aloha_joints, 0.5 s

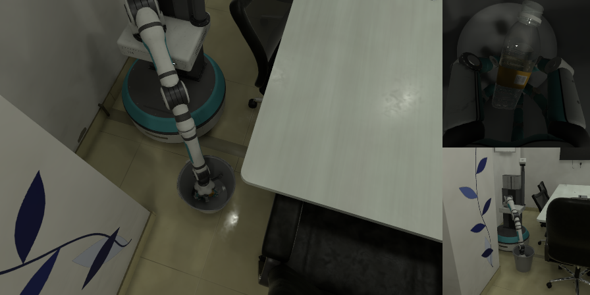R joints -40 109 43 -7 17 53, 521 375 46, 17 10 -98, 98 -13 16, 50, tips 0 -53 146, 41 -12 146, 9 13 142, -13 28 145, -46 -18 147. Torso joints 319. Camera 860 592 1600, -37 -13 -92, -31 95 -1
[-0.696, 1.906, 0.748, -0.120, 0.289, 0.932, 0.32, 0.000, -0.053, 0.146, 0.041, -0.012, 0.146, 0.009, 0.013, 0.142, -0.013, 0.028, 0.145, -0.046, -0.018, 0.147, 0.319]

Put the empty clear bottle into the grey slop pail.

[-0.697, 1.908, 0.746, -0.120, 0.288, 0.932, 0.33, 0.000, -0.054, 0.146, 0.042, -0.013, 0.146, 0.009, 0.014, 0.142, -0.014, 0.029, 0.145, -0.047, -0.018, 0.147, 0.319]
